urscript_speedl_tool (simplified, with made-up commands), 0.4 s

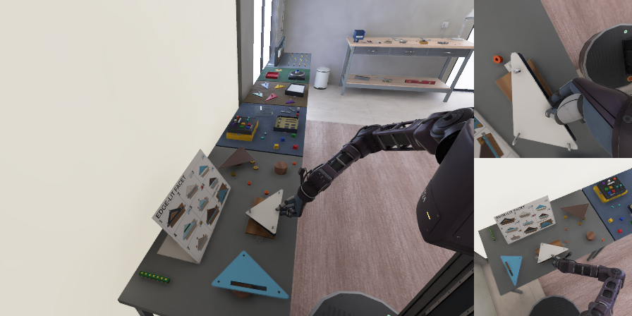R 139 692 611, -92 39 -1, 39 92 3, 0, tips 12 36 103, 19 45 105, 5 44 105, -9 36 47, -19 35 43. Base. Camera 1501, -2 59 81, 100 3 0

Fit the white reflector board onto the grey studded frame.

speedl(in_tool([-0.002, 0.011, -0.017, 0.00, 0.00, 0.00]), a=5)
rq_move(255)
set_thumb([-0.009, -0.060, 0.047])
set_index([0.007, 0.033, 0.018])
set_middle([0.002, 0.033, 0.024])
set_ring([0.000, 0.000, 0.000])
set_little([0.000, 0.000, 0.000])
set_base([0.000, 0.000, 0.000])
